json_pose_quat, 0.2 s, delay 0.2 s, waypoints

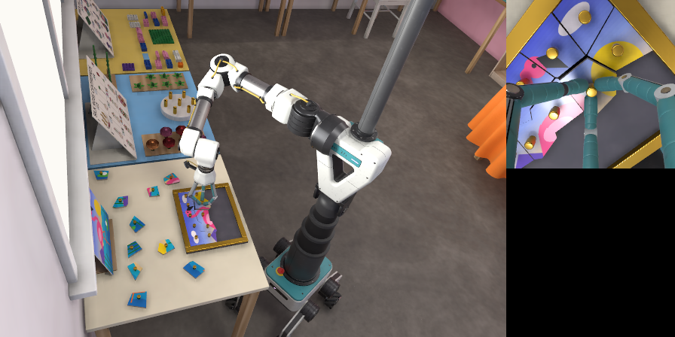R 322 -386 35, 0 -1 -100, -96 26 0, 8, tips 0 -9 199, 10 6 199, -9 6 199. Base. Camera 1061 311 1328, -58 -39 -72, -67 72 16
{"arm": {"position": [0.322, -0.386, 0.035], "rotation": [0.001, 0.607, -0.795, 0.003], "gripper": 0.008, "thumb": [0.000, -0.009, 0.199], "index": [0.010, 0.006, 0.199], "middle": [-0.009, 0.006, 0.199]}, "base": [0.000, 0.000, 0.000]}

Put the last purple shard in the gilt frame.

{"arm": {"position": [0.325, -0.388, 0.031], "rotation": [0.000, 0.603, -0.798, -0.002], "gripper": 0.009, "thumb": [0.000, -0.010, 0.199], "index": [0.011, 0.006, 0.199], "middle": [-0.011, 0.006, 0.199]}}
